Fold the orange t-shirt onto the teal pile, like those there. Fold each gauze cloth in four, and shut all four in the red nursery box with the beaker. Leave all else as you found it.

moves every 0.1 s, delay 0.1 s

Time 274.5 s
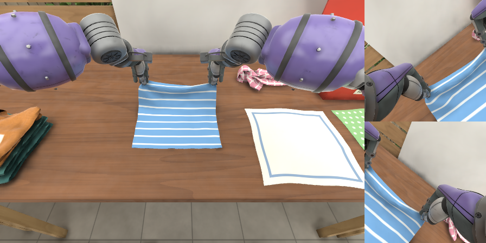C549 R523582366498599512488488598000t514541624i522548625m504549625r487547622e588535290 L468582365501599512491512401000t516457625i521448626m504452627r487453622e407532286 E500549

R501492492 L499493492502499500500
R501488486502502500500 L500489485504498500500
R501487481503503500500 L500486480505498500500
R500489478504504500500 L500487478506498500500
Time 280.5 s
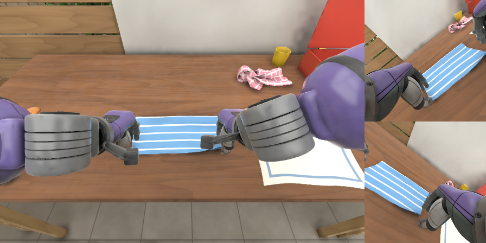C549 R525590311500600501499499600027t515526625i521568626m504568625r488568621e594511284 L467590310500600509493509401027t515474625i521432626m504433625r488432622e391538269 E500549

hold
R500500500
hold
R501499500 L501500501500501500500
R505498501 L503499501500503500500
R510497501500499500500 L506497503499506500500
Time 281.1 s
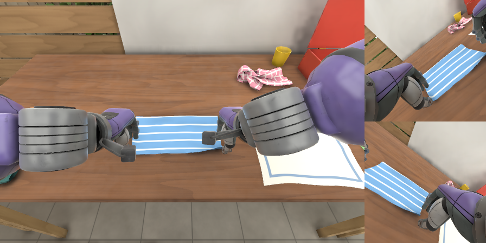C549 R525589311500600500499500600027t515526625i521568626m504568625r488568621e595510283 L467589310500600509493509401027t515474625i521432626m504433625r488432622e390537269 E500549

R517494502e521505483 L511496505499510500500
R523492503500498500500e530510475 L516495507499513500500
R526492503500498500500e529509472 L518495508499515501500
R525492503500498500500e526509472 L518495508499515501500
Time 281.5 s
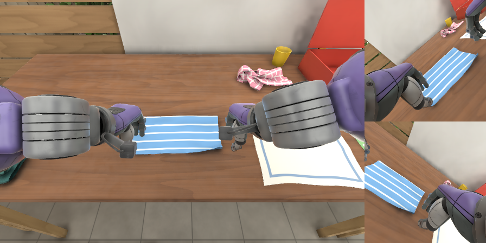C549 R531587311500600500498500600027t515526625i521568626m504568625r488568621e603511277 L471588312501600508482508402027t515474625i521432626m504433625r488432622e391536270 E500549

R524492504500498500500e524511472 L518496508499515500500
R524492504500498500500e523510471 L518497508499515500500
R524492504500498500500 L519497508499515500500
R524493504500498500500 L519498507499515500500
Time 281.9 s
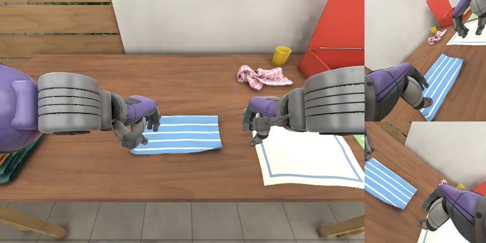C549 R542583313500600500494500600027t515526625i521568626m504568625r488568621e614515265 L479585315502600505458505409027t515474625i521432626m504433625r488432622e394534274 E500549

R523493504e516512474 L519499507500515500500
R523494504500499500500 L519499508500515500500
R523495504500498500500 L520499508499515500500
R522495505 L520500507499514500500e513494512
